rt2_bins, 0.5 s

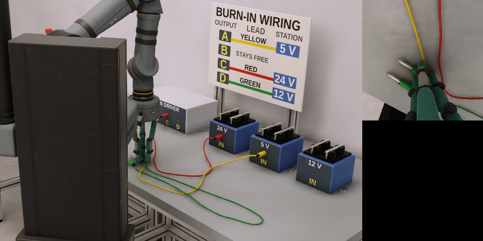R 351 -69 16, 1 0 -100, 72 -70 1, 18. Base. Camera -1165 -373 714, 93 12 -35, 13 -99 3

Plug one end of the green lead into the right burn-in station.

0 115 91 162 128 128 81 255 128 128 128
